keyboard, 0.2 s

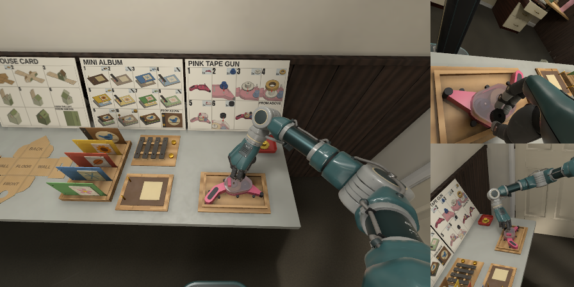R 97 633 353, 1 100 0, -70 0 -71, 17, tips 15 32 124, 23 65 125, 6 63 125, -10 40 60, -21 39 55. Base. Head 0 52. Camera 685, 0 79 61, 100 0 0

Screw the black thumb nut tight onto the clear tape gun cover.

> d1 s1 e22 x15 ring 0 0 -1 little -1 0 -1
